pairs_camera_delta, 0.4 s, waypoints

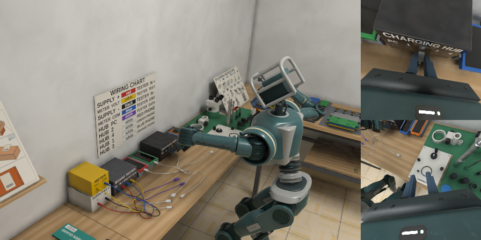R 456 -104 2211, -70 67 26, -7 -42 90, 26. L -45 182 2066, -59 50 63, 54 -33 77, 16. Base. Camera 1087, 4 -90 -43

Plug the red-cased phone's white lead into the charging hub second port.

R: position x=-1 y=+0 z=+1 rotation rx=+0.0 ry=+0.0 rz=-0.1 | L: position x=-10 y=-1 z=+5 rotation rx=+0.5 ry=-0.4 rz=+0.6 grip=-16 | base forward=+0 left=+0 turn_left=+0.0
